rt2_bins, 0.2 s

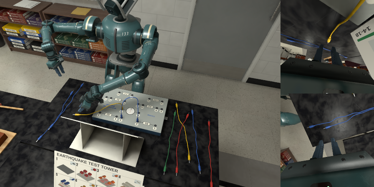R 361 -340 990, 1 15 -99, 100 -8 0, 26. L 530 -133 871, 15 -58 -80, 97 25 0, 26. Base. Camera 1206 442 1883, -66 -16 -73, -26 97 2

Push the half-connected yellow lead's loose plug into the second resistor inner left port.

0 128 128 128 128 128 128 196 133 118 108 122 126 128 194 128 128 128
